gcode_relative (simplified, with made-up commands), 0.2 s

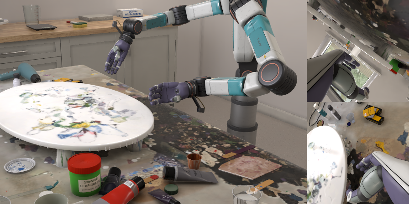R 609 78 165, -5 88 -48, 63 -34 -70, 63, tips 15 9 122, 21 86 123, 4 88 123, -12 88 119, -28 92 103. L 312 466 145, 16 98 15, -97 13 21, 63, tips 15 -9 122, 21 -85 123, 4 -88 123, -12 -88 120, -28 -90 104. Camera 117 1743 593, 17 -93 -33, -98 -18 1

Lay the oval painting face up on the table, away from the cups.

T1 G91 G1 X1.9 Y1.9 Z-10.0 A4.0 B2.2 C-2.9 S63.5
T1 M100 (ring) 0.0 -1.1 0.0
T1 M100 (little) 0.0 -2.3 1.0
T2 G91 G1 X-9.0 Y-3.5 Z-4.6 A6.5 B4.2 C-3.5 S53.7
T2 M100 (thumb) 0.6 -4.5 -0.5
T2 M100 (index) 0.0 2.9 0.2
T2 M100 (middle) 0.0 2.3 0.0
T2 M100 (ring) 0.0 1.1 0.0
T2 M100 (little) 0.1 1.5 1.0
